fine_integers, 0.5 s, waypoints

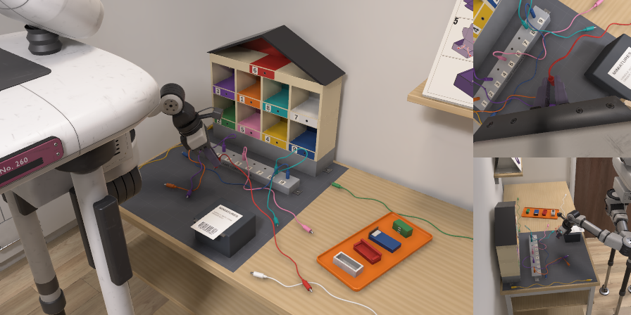R 615 52 134, 35 -31 -88, -66 -76 0, 11. Base. Camera -218 -740 865, 64 55 -53, 64 -77 -2
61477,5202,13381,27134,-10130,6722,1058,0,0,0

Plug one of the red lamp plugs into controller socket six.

68062,11162,12707,26727,-6519,11069,0,3,4,0
